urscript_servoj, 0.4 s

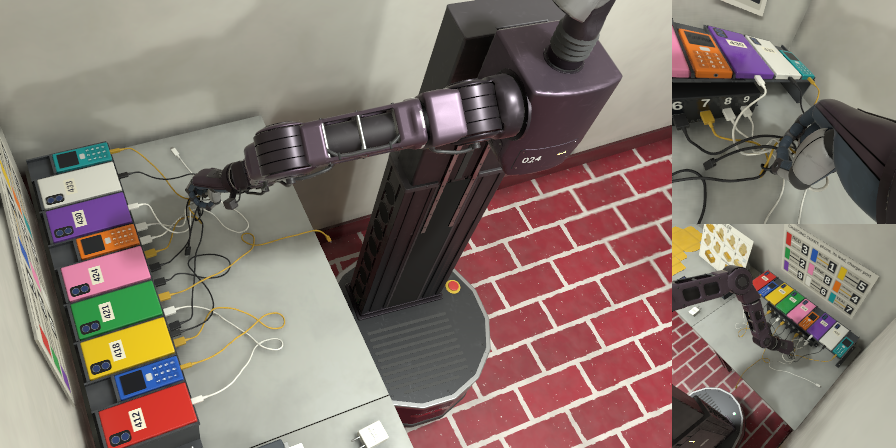R joints -32 83 -88 90 -2 -43 -114, -142 -578 103, 10 -25 -96, -77 -64 8, 0, tips 15 36 91, 15 46 93, 6 38 53, -8 36 47, -18 35 42. Torso joints 839. Base. Camera 716 -735 1450, -46 27 -84, 32 94 12
servoj([-0.5505, 1.4496, -1.5332, 1.5732, -0.0350, -0.7436, -1.9904])
rq_move(255)
set_thumb([0.015, 0.036, 0.091])
set_index([0.015, 0.046, 0.093])
set_middle([0.006, 0.038, 0.053])
set_ring([-0.008, 0.036, 0.047])
set_little([-0.018, 0.035, 0.042])
set_torso([0.839])
set_base([0.000, 0.000, 0.0000])

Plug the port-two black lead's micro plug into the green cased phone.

servoj([-0.5512, 1.4701, -1.5331, 1.6159, -0.0398, -0.7769, -1.9886])
set_thumb([0.016, 0.042, 0.088])
set_index([0.017, 0.038, 0.088])
set_ring([-0.009, 0.036, 0.046])
set_little([-0.018, 0.034, 0.043])
